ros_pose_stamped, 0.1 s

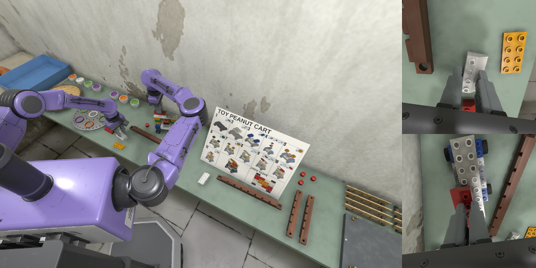R 601 -195 147, 0 1 -100, -98 21 0, 9. L 548 36 32, 0 0 -100, -75 67 0, 23. Base. Camera -151 -381 896, 61 -3 -79, -6 -100 0
right_pose: {position: {x: 0.6010, y: -0.1953, z: 0.1468}, orientation: {x: -0.629, y: 0.777, z: 0.001, w: 0.003}}
right_gripper: {position: 0.0087}
left_pose: {position: {x: 0.5480, y: 0.0363, z: 0.0321}, orientation: {x: -0.408, y: 0.913, z: 0.000, w: 0.001}}
left_gripper: {position: 0.0229}
base: {forward: 0.0000, left: 0.0000, turn_left: 0.000}

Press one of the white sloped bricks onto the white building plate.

right_pose: {position: {x: 0.6005, y: -0.1952, z: 0.1464}, orientation: {x: -0.629, y: 0.777, z: 0.000, w: 0.000}}
right_gripper: {position: 0.0000}
left_pose: {position: {x: 0.5479, y: 0.0364, z: 0.0322}, orientation: {x: -0.408, y: 0.913, z: 0.000, w: 0.001}}
